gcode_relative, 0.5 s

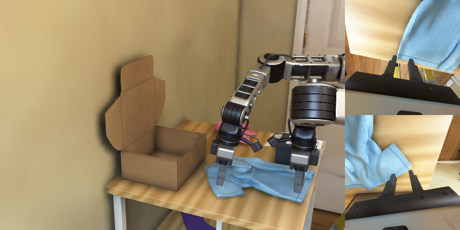R 506 19 52, 14 -2 -99, 14 99 0, 34. L 281 42 49, 0 0 -100, -34 -94 0, 31. Base. Camera 557 1135 652, 8 -94 -34, -100 -8 0

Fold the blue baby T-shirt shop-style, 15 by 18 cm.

T1 G91 G1 X1.2 Y3.5 Z-26.3 A0.0 B0.1 C-1.3 S31.4
T2 G91 G1 X0.1 Y-0.4 Z-25.0
